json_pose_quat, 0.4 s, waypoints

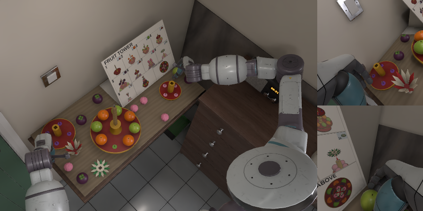R 771 -453 45, 34 16 -93, 38 -93 -2, 63, tips 21 16 153, 30 100 155, 6 100 154. L 800 361 173, 0 0 -100, -91 41 0, 56, tips 22 -20 153, 30 -96 155, 5 -96 154. Base. Camera 193 463 1577, 28 -39 -88, -70 -71 9
{"right": {"position": [0.771, -0.453, 0.045], "rotation": [0.047, -0.963, -0.187, -0.188], "gripper": 0.063, "thumb": [0.021, 0.016, 0.153], "index": [0.030, 0.100, 0.155], "middle": [0.006, 0.100, 0.154]}, "left": {"position": [0.800, 0.361, 0.173], "rotation": [0.001, 0.542, -0.840, 0.001], "gripper": 0.056, "thumb": [0.022, -0.020, 0.153], "index": [0.030, -0.096, 0.155], "middle": [0.005, -0.096, 0.154]}, "base": [0.000, 0.000, 0.000]}

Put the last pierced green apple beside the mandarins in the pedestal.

{"right": {"gripper": 0.041, "thumb": [0.021, 0.029, 0.153], "index": [0.030, 0.091, 0.155], "middle": [0.006, 0.088, 0.154]}, "left": {"gripper": 0.051, "thumb": [0.022, -0.022, 0.153], "index": [0.030, -0.092, 0.155], "middle": [0.005, -0.095, 0.154]}}
